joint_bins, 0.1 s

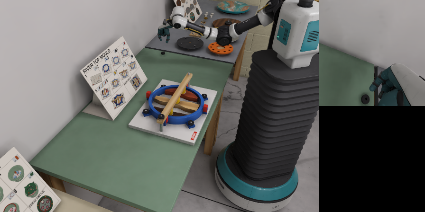R joints 39 33 74 2 -87 42, 541 -558 141, 0 1 -100, 55 -83 -1, 22, tips 15 21 124, 15 73 125, 7 44 74, -10 40 66, -21 39 60. Torso joints 371. Base. Camera 997 1154 970, -19 -77 -61, -97 24 -1

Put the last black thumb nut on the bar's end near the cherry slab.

128 128 128 128 128 128 60 128 128 128 128 128 128 128 128 128 128 128 128 128 128 128 128 126 122 126
